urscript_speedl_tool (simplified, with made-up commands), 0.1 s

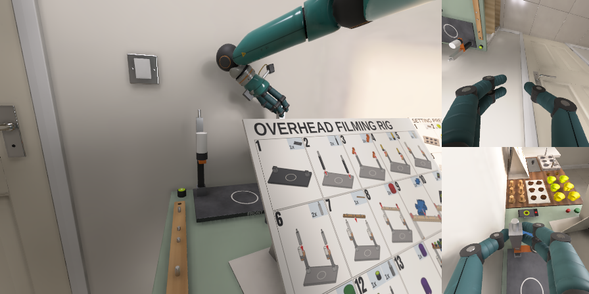R 196 -20 556, 74 64 17, 22 1 -98, 15, tips 0 -16 145, 12 17 146, -12 16 147. L -336 -265 236, -15 91 40, -93 0 -36, 28, tips 0 23 145, 12 -22 147, -12 -22 147. Base. Head -46 11. Camera 268, 0 18 98, 100 0 0

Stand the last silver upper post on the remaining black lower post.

right: speedl(in_tool([0.000, 0.000, 0.000, 0.00, 0.00, 0.00]), a=5)
right: rq_move(254)
right: set_thumb([0.000, 0.000, 0.000])
right: set_index([0.000, 0.000, 0.000])
right: set_middle([0.000, 0.000, 0.000])
left: speedl(in_tool([0.000, 0.000, 0.000, 0.00, 0.00, 0.00]), a=5)
left: rq_move(199)
left: set_thumb([0.000, 0.000, 0.000])
left: set_index([0.000, 0.000, 0.000])
left: set_middle([0.000, 0.000, 0.000])
set_base([0.000, 0.000, 0.00])
set_head([0.00, 0.00])
